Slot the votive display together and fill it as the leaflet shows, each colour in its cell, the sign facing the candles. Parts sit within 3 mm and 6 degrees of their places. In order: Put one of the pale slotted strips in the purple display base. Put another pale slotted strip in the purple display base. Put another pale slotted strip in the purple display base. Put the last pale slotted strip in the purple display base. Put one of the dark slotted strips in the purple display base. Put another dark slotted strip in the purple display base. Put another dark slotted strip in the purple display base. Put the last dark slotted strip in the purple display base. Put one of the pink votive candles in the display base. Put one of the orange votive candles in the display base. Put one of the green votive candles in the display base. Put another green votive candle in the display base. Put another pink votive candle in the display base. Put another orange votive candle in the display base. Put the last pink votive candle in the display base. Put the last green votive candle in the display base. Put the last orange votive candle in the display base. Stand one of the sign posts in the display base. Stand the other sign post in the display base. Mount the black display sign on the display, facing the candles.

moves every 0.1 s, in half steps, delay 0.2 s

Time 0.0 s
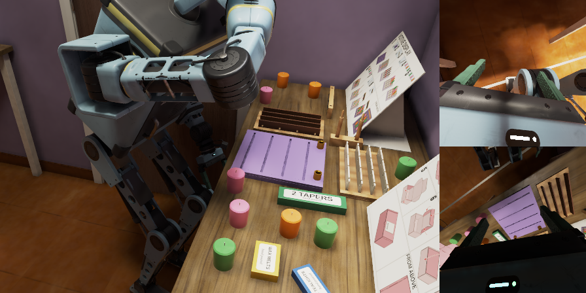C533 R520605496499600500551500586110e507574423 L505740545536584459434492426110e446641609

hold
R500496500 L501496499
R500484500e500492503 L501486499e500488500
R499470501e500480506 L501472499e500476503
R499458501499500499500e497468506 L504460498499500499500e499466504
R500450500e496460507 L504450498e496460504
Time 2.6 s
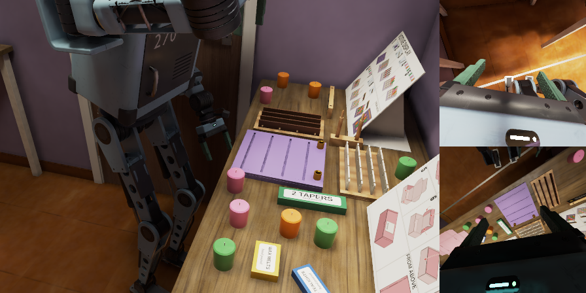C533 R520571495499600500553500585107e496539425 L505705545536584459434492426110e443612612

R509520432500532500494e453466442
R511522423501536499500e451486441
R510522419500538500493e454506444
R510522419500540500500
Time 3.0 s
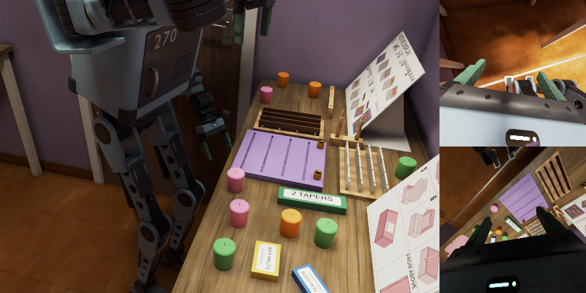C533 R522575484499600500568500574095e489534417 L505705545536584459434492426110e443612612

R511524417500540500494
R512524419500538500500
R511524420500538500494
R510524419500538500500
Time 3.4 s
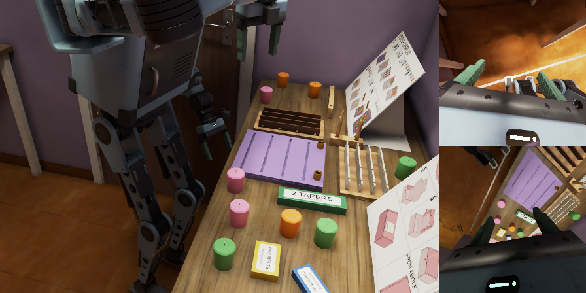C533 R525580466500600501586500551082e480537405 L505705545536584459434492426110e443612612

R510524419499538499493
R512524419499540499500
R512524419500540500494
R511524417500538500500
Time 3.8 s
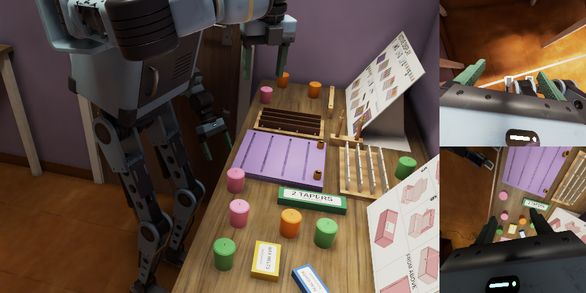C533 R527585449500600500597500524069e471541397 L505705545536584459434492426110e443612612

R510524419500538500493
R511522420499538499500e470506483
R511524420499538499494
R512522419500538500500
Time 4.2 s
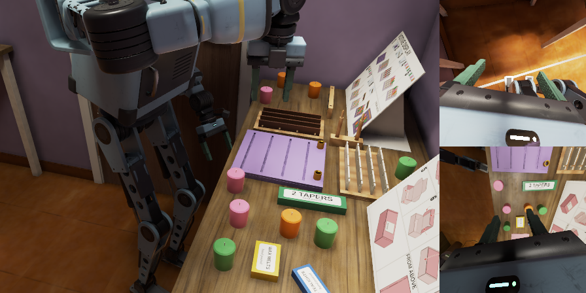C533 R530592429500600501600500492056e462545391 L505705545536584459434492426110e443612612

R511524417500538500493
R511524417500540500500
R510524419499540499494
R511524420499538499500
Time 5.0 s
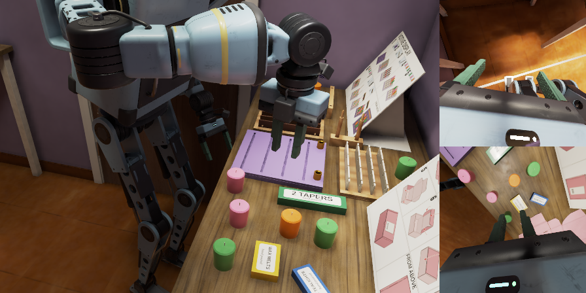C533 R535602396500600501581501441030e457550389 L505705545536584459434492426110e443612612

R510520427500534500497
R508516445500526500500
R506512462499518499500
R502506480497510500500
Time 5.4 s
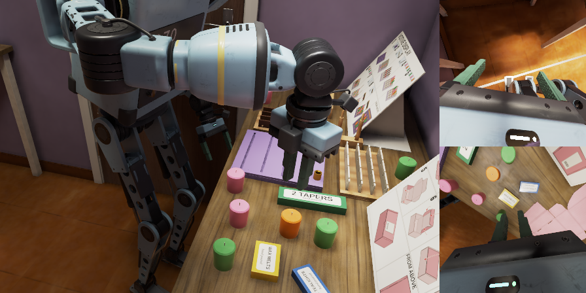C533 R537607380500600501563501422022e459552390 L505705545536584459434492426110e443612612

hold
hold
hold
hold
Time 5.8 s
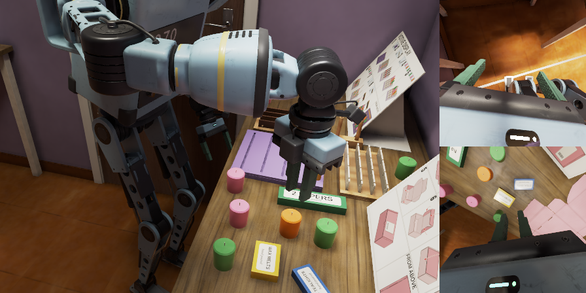C533 R537608376500600500558500418022e461553390 L505705545536584459434492426110e443612612

B500500503
B501499511
B502499524
R503500500 B503498536
B504498548
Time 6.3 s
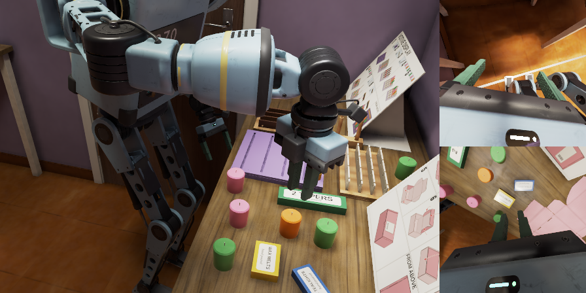C533 R541608378500600500559500420022e466553390 L505705546537584460435492424110e441612611

B505497557
B506497566
B506496572
B506496576
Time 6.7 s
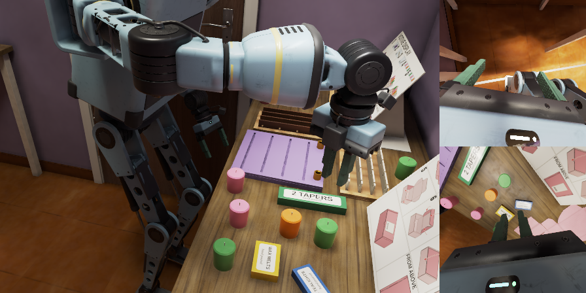C533 R563608391500600500571500429022e488553393 L502705552543584466447492415110e427612607

B507496577
B507497577
B507497575
B506497571
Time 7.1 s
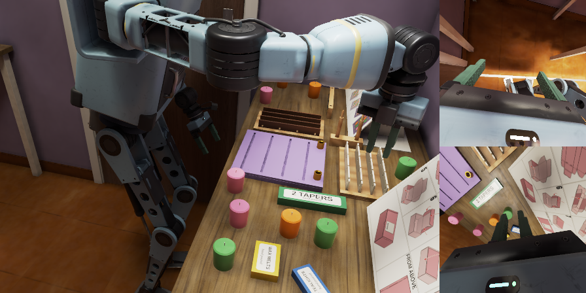C533 R591608417500600500585500447022e519553402 L496705560549584476468492406110e411612596

B505497564
R499500499 B504497556
B504498546
B503498534
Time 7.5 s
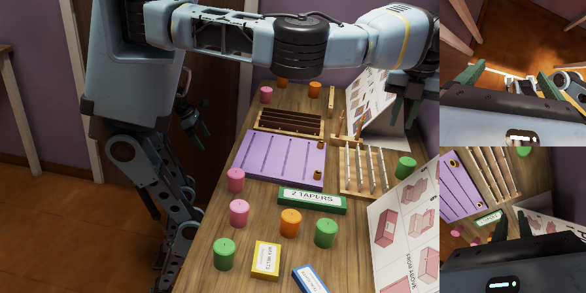C533 R611608446500600500594500466022e542553415 L489705566553584487488492401110e398612585

B502499522
hold
hold
hold
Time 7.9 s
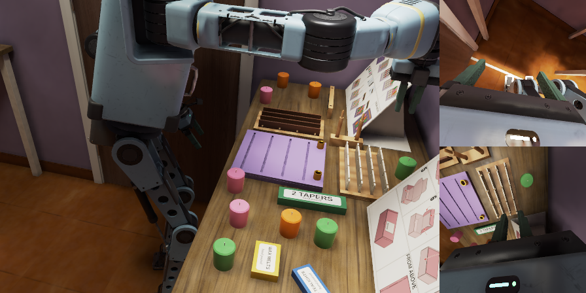C533 R618608459500600500597500474022e550553421 L485705568554584492497492400110e395612580

hold
hold
R504512504
R506528508500498500500
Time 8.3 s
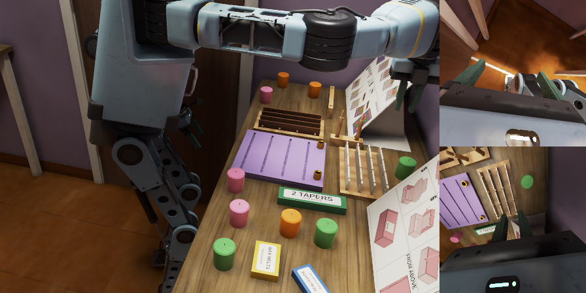C533 R618608459500600500597500474022e550553421 L485705568554584492497492400110e395612580

R505548507
R501560501
R500570500
R500570500
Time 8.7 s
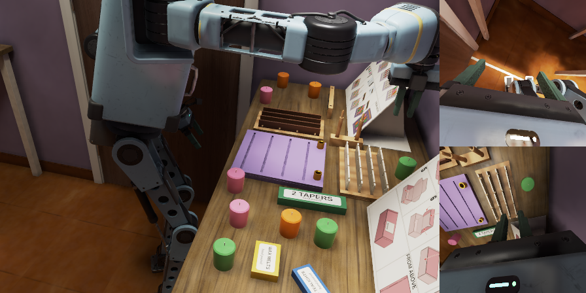C533 R619615461500600500597500475022e551557423 L485705569554584492497492400110e395612580

R500570500
R501570499
R501570499
R500566500
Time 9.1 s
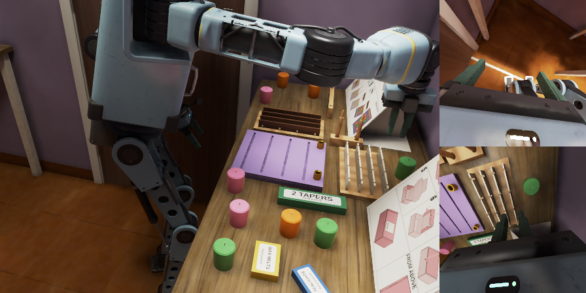C533 R619628461500600500597500475022e551563424 L485705568554584492497492400110e395612580

R500552500
R500538500
R501520501
hold
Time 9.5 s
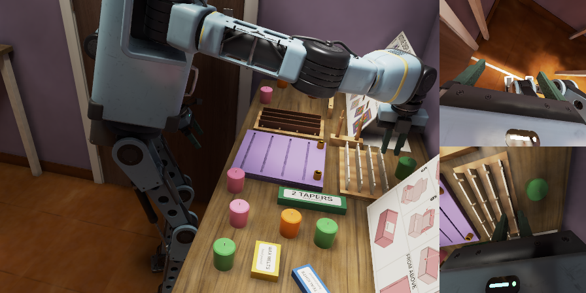C533 R619643461500600500597500475022e551570427 L485705568554584492497492400110e395612580

hold
hold
R497516500
R494534500
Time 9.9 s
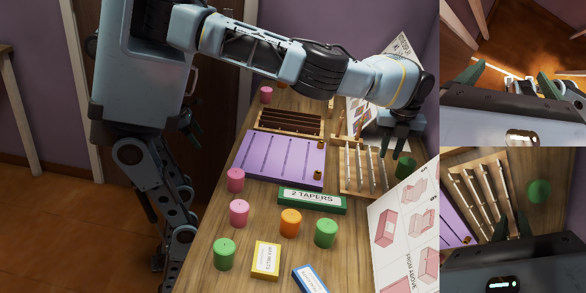C533 R619645461500600500597500475022e551570428 L485705568554584492497492400110e395612580

R493546502
R497548500499500501500
R500542500
R500532500
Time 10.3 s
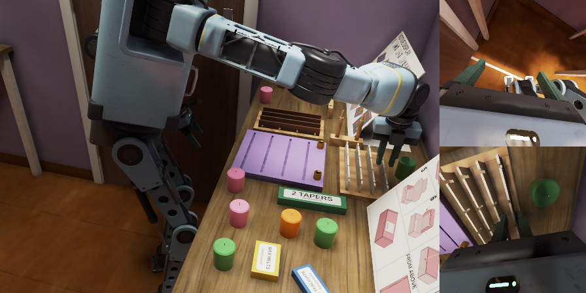C533 R618652461500600500597500475022e551573429 L485705568554584492497492400110e395612580

R500516500
hold
hold
hold
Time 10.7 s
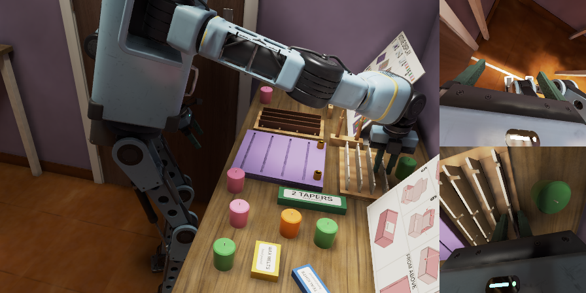C533 R617658461499600499597500475022e551577432 L485705568554584492497492400110e395612580

R500500500500500500478
hold
hold
R500500500
R500490500
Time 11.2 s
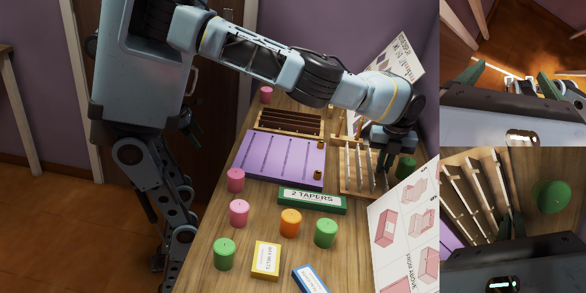C533 R617658461500600499597500475004e551577432 L485705568554584492497492400110e395612580

R500474500
R499452501
R496432502
R475426507
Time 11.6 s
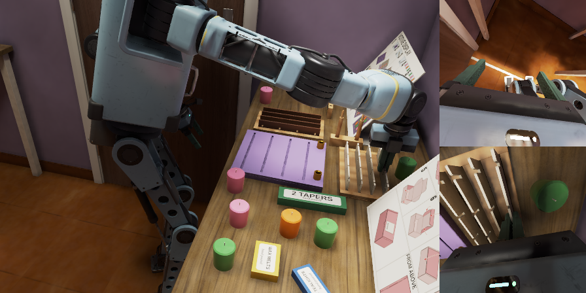C533 R618655461500600499597500475003e551576431 L485705568554584492497492400110e395612580

R443440515
R417462522
R406478525501502501500
R403492525e473488450
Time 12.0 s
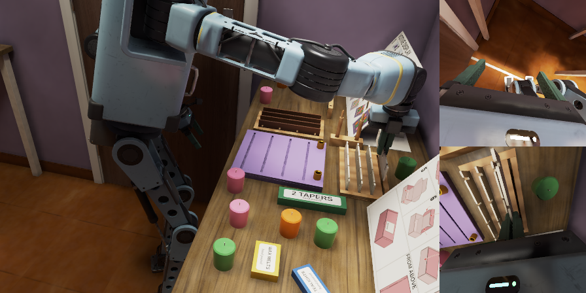C533 R610640463500600499597500475003e547568417 L485705568554584492497492400110e395612580

R402504526e476494458
R402512526e479500467
R402516526500502500500
R409516525
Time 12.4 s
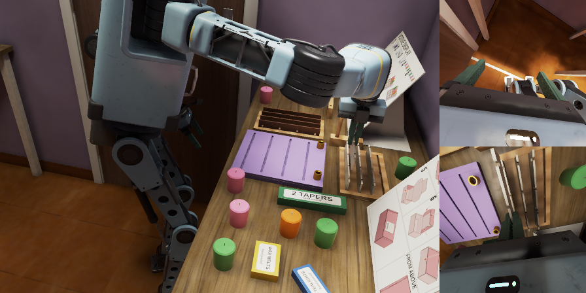C533 R589639468500600499597500474003e542566408 L485705568554584492497492400110e395612580

R416528523
R438536516500502503500
R469536510
R492528503
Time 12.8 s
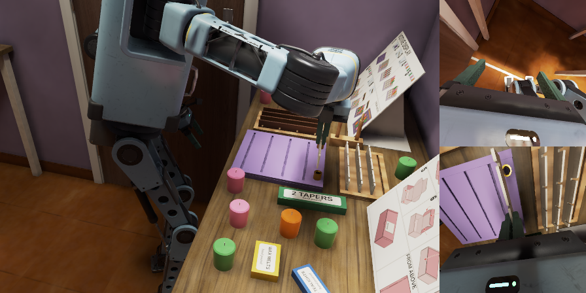C533 R572643472501600500596499474003e539568405 L485705568554584492497492400110e395612580

R499514501
R500504500
hold
hold
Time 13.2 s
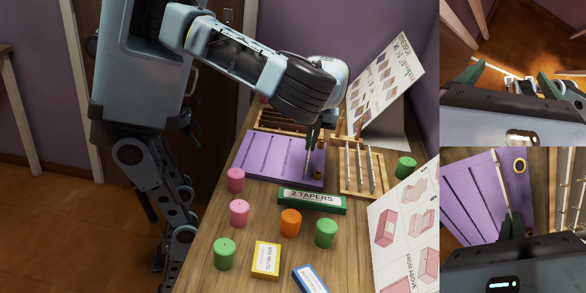C533 R568648474500600500596500473003e539571405 L485705568554584492497492400110e395612580

R499508501500498500500
R496516502
R496520502
R497518500
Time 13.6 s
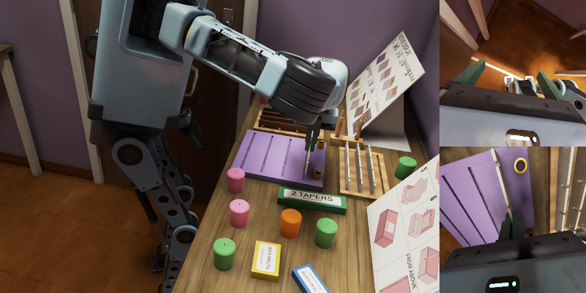C533 R568650474500600500596500474003e539572405 L485705568554584492497492400110e395612580

R500516500
R500514500
R500514500
R500512500
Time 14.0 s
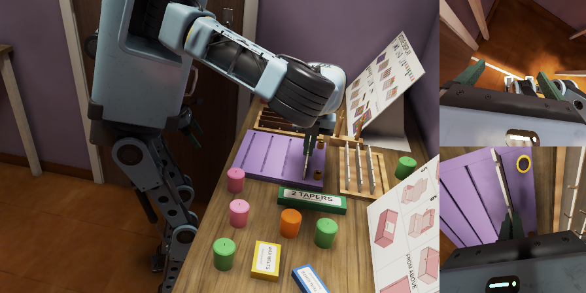C533 R567654474500600500596500474003e539574406 L485705568554584492497492400110e395612580

R500508500
hold
hold
hold
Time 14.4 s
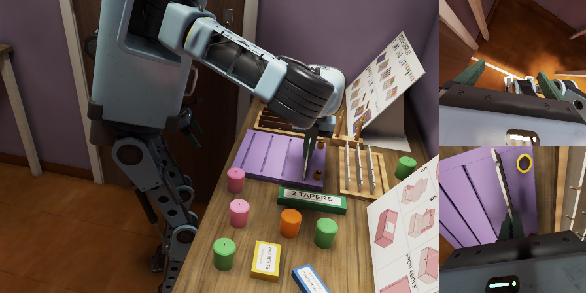C533 R567655474500600500596500474003e539574406 L485705568554584492497492400110e395612580

R500506500501500501517
hold
hold
hold
R500490500
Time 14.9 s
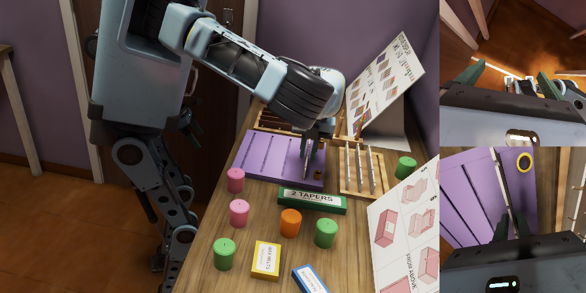C533 R567656474499600500596501474020e539575406 L485705568554584492497492400110e395612580

R500474500
R506454500
R514436497
R536442490e506466497
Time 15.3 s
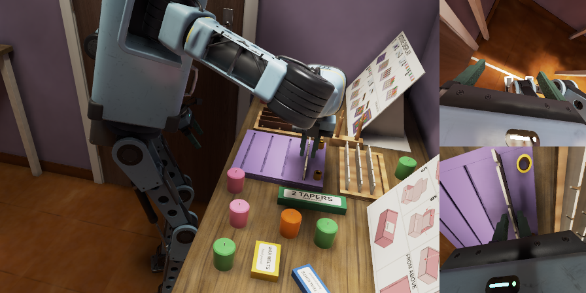C533 R567653474499600500596501474020e538574406 L485705568554584492497492400110e395612580

R569468482500498500500
R591492475
R598500474499498499500
R595498474
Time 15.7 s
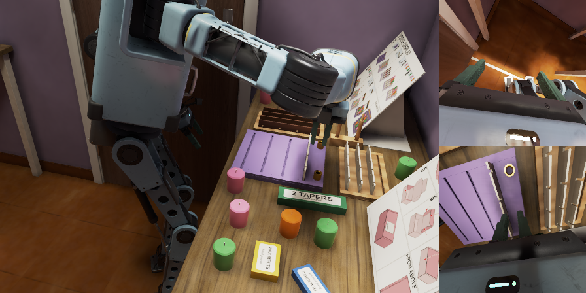C533 R578642471499600500597501474020e540568407 L485705568554584492497492400110e395612580

R588496475
R570502480
R545514487
R522516493
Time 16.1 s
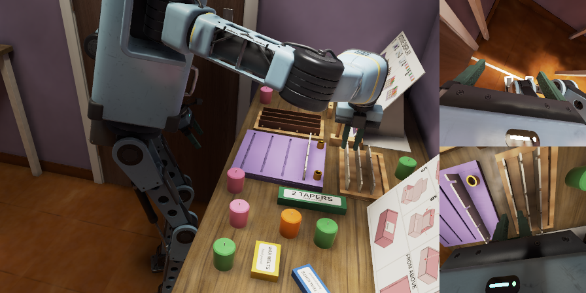C533 R598642466500600500597500475020e545568413 L485705568554584492497492400110e395612580

R510508498
hold
hold
hold
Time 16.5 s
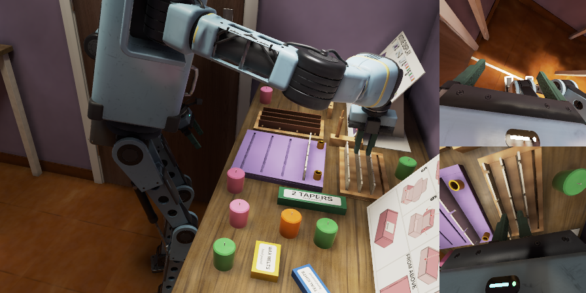C533 R602644465500600500597500475020e546569415 L485705568554584492497492400110e395612580

R499518499500498500500
R500536500
R500548500
R501548501501500501500
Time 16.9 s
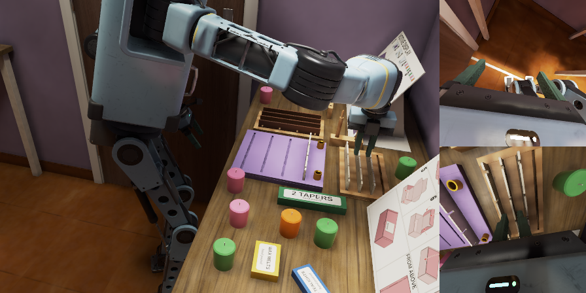C533 R602647465500600500597500476020e546570415 L485705568554584492497492400110e395612580

R500542500
R500532500
R500518500
hold
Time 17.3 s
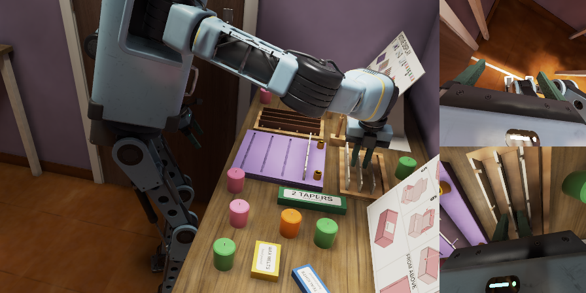C533 R602657465499600500597501476020e546575418 L485705568554584492497492400110e395612580

hold
R500498500500500500480
hold
R500500500
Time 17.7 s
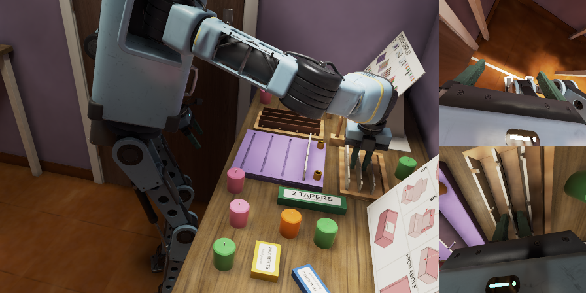C533 R602658465499600500597501476018e546576419 L485705568554584492497492400110e395612580

hold
R499498501
R499482501
R499462501
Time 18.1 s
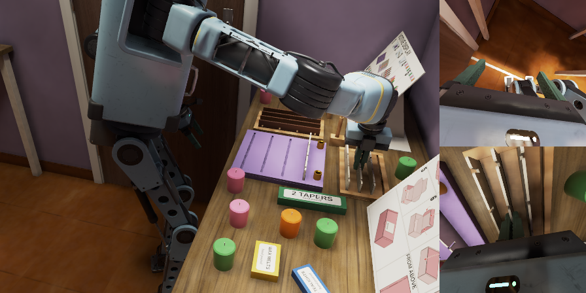C533 R602658465499600500597501476003e546576419 L485705568554584492497492400110e395612580

R496438502
R486424503e498458476
R458430510
R427452520
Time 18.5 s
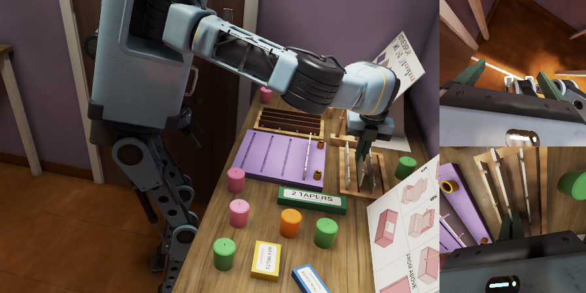C533 R601648465500600500597500476003e546572417 L485705568554584492497492400110e395612580

R409470525
R403478525500502500500
R401488528
R401494528
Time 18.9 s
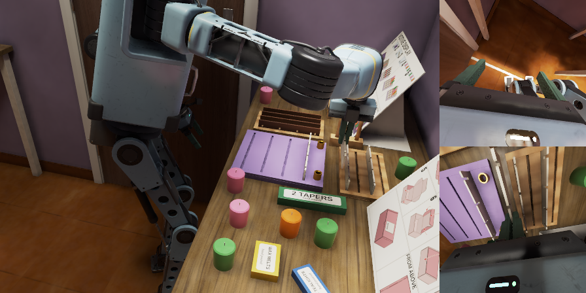C533 R586638469500600500597500476003e542566408 L485705568554584492497492400110e395612580

R401502528
R401512528499502501500e494506495
R403522528
R406528528
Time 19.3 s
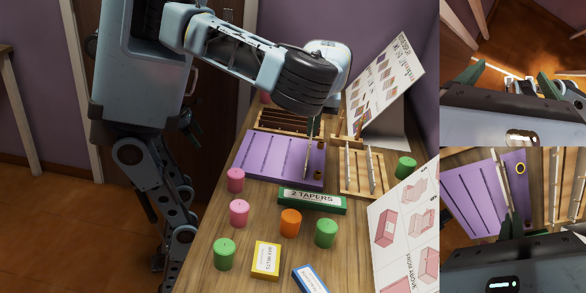C533 R565637475500600500597500475003e538566403 L485705568554584492497492400110e395612580

R410532526
R420532521500502500500
R445532515
R471532508
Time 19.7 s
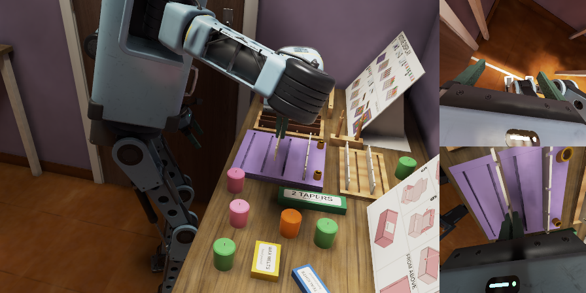C533 R545643480500600499597500474003e538571404 L485705568554584492497492400110e395612580

R490520502
hold
hold
R501500501
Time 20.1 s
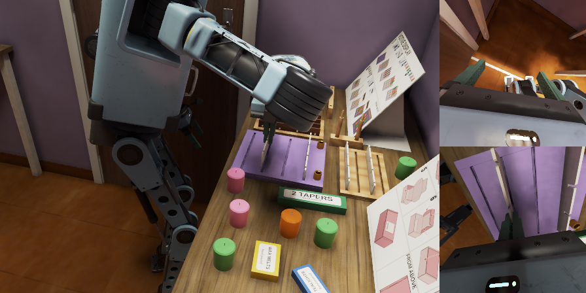C533 R539648482500600499596500473003e538576406 L485705568554584492497492400110e395612580

R501502501
R501508501501498501500
R503516500
R503518500
R500518500503500500500
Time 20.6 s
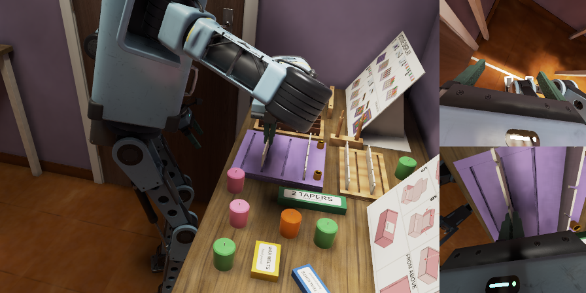C533 R539649482500600500597500474003e538576406 L485705568554584492497492400110e395612580

R500516500e500500500
R500514500500500500500
R501512501
R500514500
